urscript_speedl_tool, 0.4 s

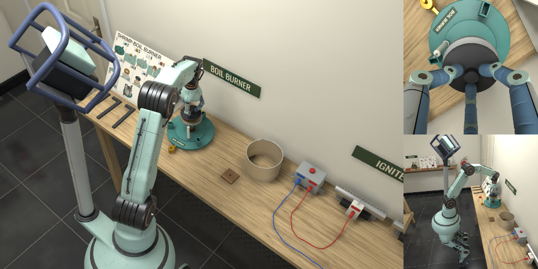R -49 1170 1129, -3 100 3, 33 -2 95, 27, tips 0 -21 146, 19 11 146, -19 11 146. Base. Camera 1330, 0 76 64, 100 0 0

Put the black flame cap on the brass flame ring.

speedl(in_tool([0.000, 0.002, 0.002, 0.00, 0.00, 0.00]), a=5)
rq_move(246)
set_thumb([0.000, 0.020, -0.001])
set_index([-0.014, -0.008, 0.000])
set_middle([0.014, -0.007, 0.000])
set_base([0.000, 0.000, 0.000])
